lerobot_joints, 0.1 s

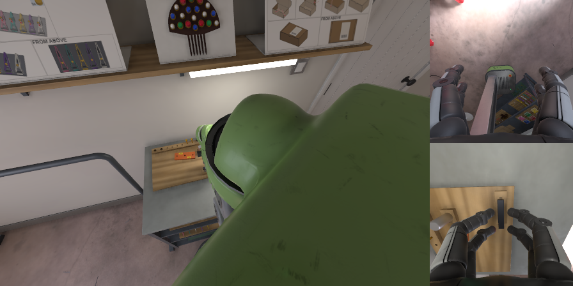R joints 45 -33 64 71 136 126 -44, 318 -431 915, 0 0 -100, -71 71 -1, 22, tips 18 -19 147, 18 19 146, -18 19 146, -18 -19 146. L joints 95 -29 91 53 66 -155 146, 47 571 1059, 0 -1 -100, 100 -9 0, 126, tips 18 74 147, 18 -74 147, -18 -74 147, -18 74 147. Torso joints 822. Base. Head -60 52. Camera 68 -65 1663, 31 -54 -78, -87 -50 0
{"right_j1.pos": 44.6, "right_j2.pos": -32.9, "right_j3.pos": 63.7, "right_j4.pos": 70.5, "right_j5.pos": 135.6, "right_j6.pos": 126.1, "right_j7.pos": -44.1, "right_grip.pos": 17, "right_thumb_x.pos": 18.4, "right_thumb_y.pos": -19.0, "right_thumb_z.pos": 146.7, "right_index_x.pos": 18.4, "right_index_y.pos": 18.5, "right_index_z.pos": 146.5, "right_middle_x.pos": -18.4, "right_middle_y.pos": 18.8, "right_middle_z.pos": 146.4, "right_ring_x.pos": -18.4, "right_ring_y.pos": -18.7, "right_ring_z.pos": 146.5, "left_j1.pos": 95.0, "left_j2.pos": -28.8, "left_j3.pos": 90.6, "left_j4.pos": 53.3, "left_j5.pos": 65.8, "left_j6.pos": -155.0, "left_j7.pos": 145.7, "left_grip.pos": 100, "left_thumb_x.pos": 18.4, "left_thumb_y.pos": 74.0, "left_thumb_z.pos": 146.6, "left_index_x.pos": 18.4, "left_index_y.pos": -74.1, "left_index_z.pos": 146.5, "left_middle_x.pos": -18.4, "left_middle_y.pos": -74.1, "left_middle_z.pos": 146.5, "left_ring_x.pos": -18.4, "left_ring_y.pos": 74.1, "left_ring_z.pos": 146.5, "t1.pos": 822.2, "forward.pos": 0.0, "left.pos": 0.0, "turn_left.pos": 0.0, "pan.pos": -60.1, "tilt.pos": 51.6}

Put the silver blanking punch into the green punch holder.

{"right_j1.pos": 45.0, "right_j2.pos": -31.3, "right_j3.pos": 61.7, "right_j4.pos": 69.4, "right_j5.pos": 136.8, "right_j6.pos": 124.2, "right_j7.pos": -43.4, "right_grip.pos": 17, "right_thumb_x.pos": 18.3, "right_thumb_y.pos": -19.4, "right_thumb_z.pos": 146.2, "right_index_x.pos": 18.4, "right_index_y.pos": 18.8, "right_index_z.pos": 146.2, "right_middle_x.pos": -18.4, "right_middle_y.pos": 19.2, "right_middle_z.pos": 146.1, "right_ring_x.pos": -18.4, "right_ring_y.pos": -19.1, "right_ring_z.pos": 146.5, "left_j1.pos": 95.0, "left_j2.pos": -28.8, "left_j3.pos": 90.6, "left_j4.pos": 53.4, "left_j5.pos": 65.8, "left_j6.pos": -155.0, "left_j7.pos": 145.8, "left_grip.pos": 100, "left_thumb_x.pos": 18.4, "left_thumb_y.pos": 74.0, "left_thumb_z.pos": 146.6, "left_index_x.pos": 18.4, "left_index_y.pos": -74.1, "left_index_z.pos": 146.5, "left_middle_x.pos": -18.4, "left_middle_y.pos": -74.1, "left_middle_z.pos": 146.5, "left_ring_x.pos": -18.4, "left_ring_y.pos": 74.1, "left_ring_z.pos": 146.5, "t1.pos": 822.2, "forward.pos": 0.0, "left.pos": -0.1, "turn_left.pos": 0.0, "pan.pos": -60.2, "tilt.pos": 51.6}
